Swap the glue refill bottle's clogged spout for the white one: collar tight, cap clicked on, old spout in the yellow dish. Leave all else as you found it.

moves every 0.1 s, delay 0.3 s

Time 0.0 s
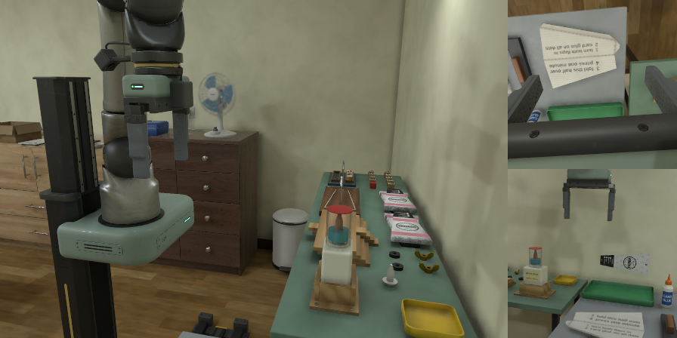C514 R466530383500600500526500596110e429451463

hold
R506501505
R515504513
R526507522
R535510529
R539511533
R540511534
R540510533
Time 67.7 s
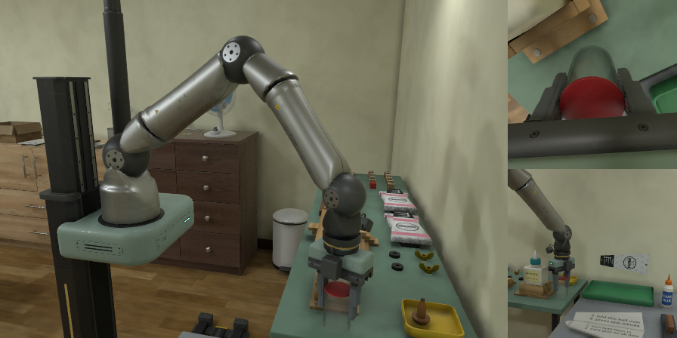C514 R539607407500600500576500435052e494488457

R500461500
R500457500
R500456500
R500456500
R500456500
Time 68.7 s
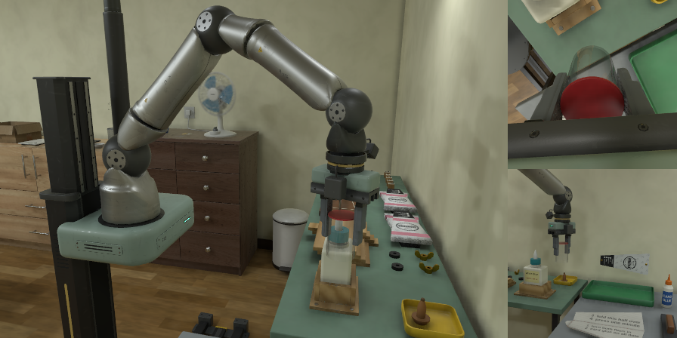C514 R540565408500600500576500435051e479470465

R509490550
R509494545
R507497533
R504498519
R501499508
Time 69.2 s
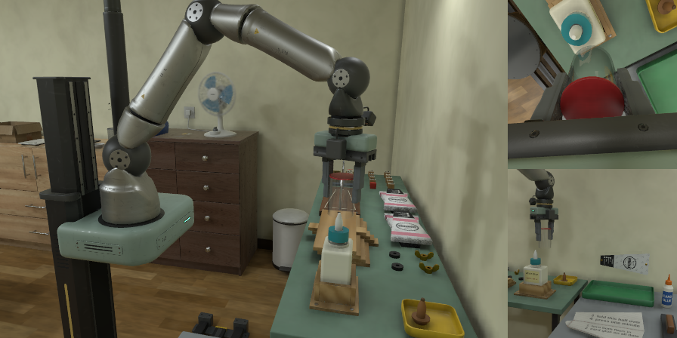C514 R544556431500600500576500435051e473465476

hold
hold
hold
R500511500
R500523499
R500530499
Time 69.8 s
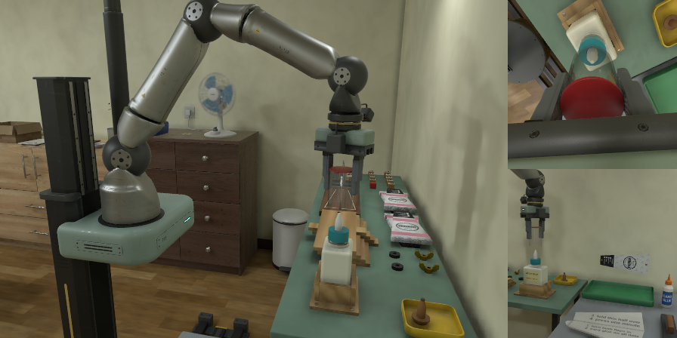C514 R545555436500600500576500435051e472464478

R500531500500500499490
R500528501
R500522500
R500518500
R500514500
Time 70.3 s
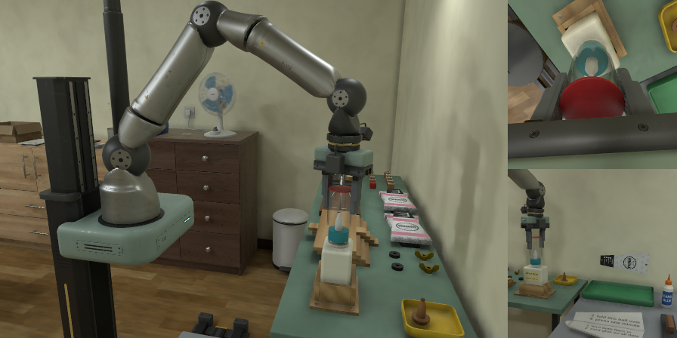C514 R545570436500600500576500435052e478468477

R500511500
R500508500
R500507500
R501509500
hold
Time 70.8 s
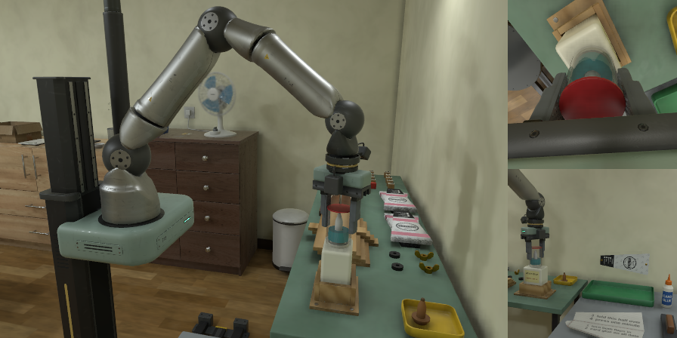C514 R545577436500600500576500435053e481470477

R500510500
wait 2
R500507500
R500504500
R500501500
R500499500
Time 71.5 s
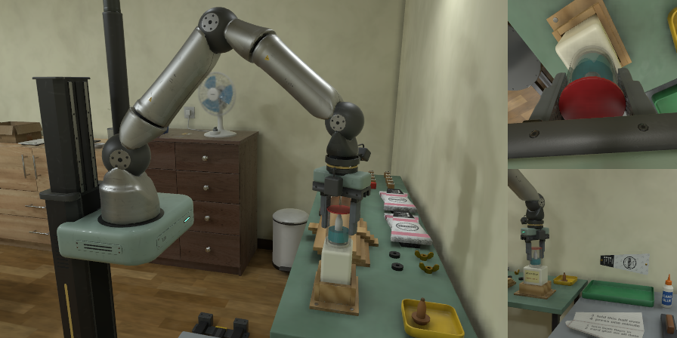C514 R545577436500600500576500435053e481470477

R500498500
hold
hold
R500498500500500500529
hold
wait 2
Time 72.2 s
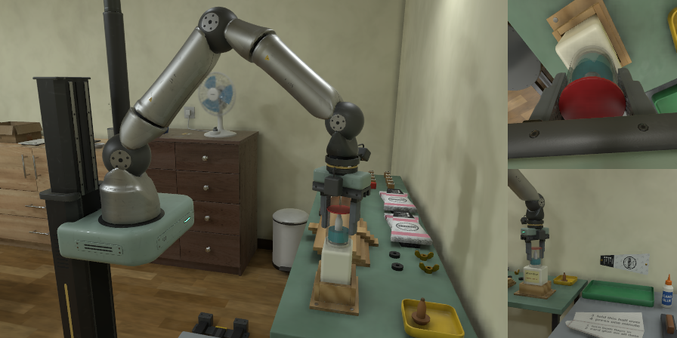C514 R545577436500600500576500435053e480470477

R500495500
R500485500
R500474500
R500466500
R497462501
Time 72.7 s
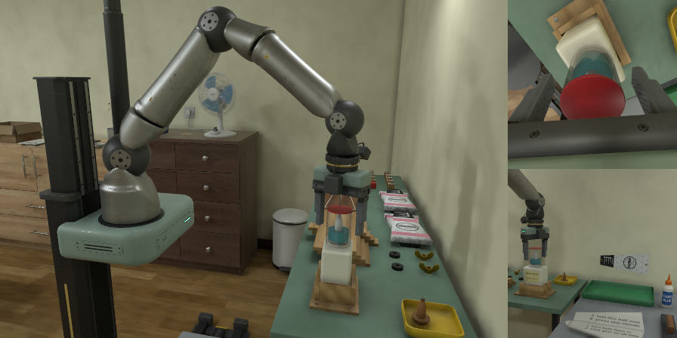C514 R545573436500600500576500435082e479469477

R493461502
R486465505500500500518
R477470507
R476477508
R481484506
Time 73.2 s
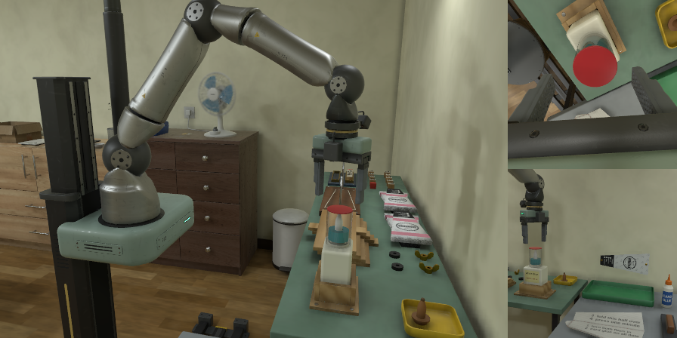C514 R543555436501600500576499435082e468462478

R489491504
hold
hold
hold
hold
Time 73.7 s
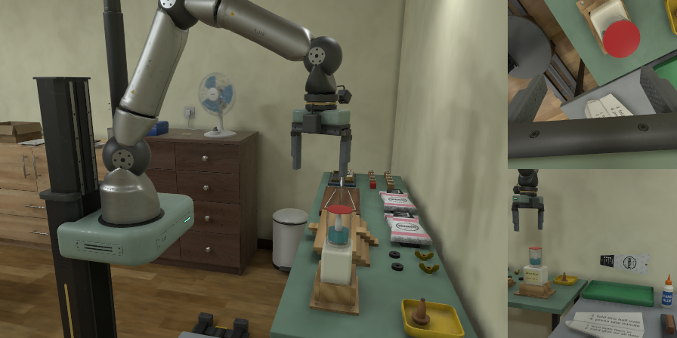C514 R533545440501600500576499435100e457456479

hold
R500500500
hold
hold
hold
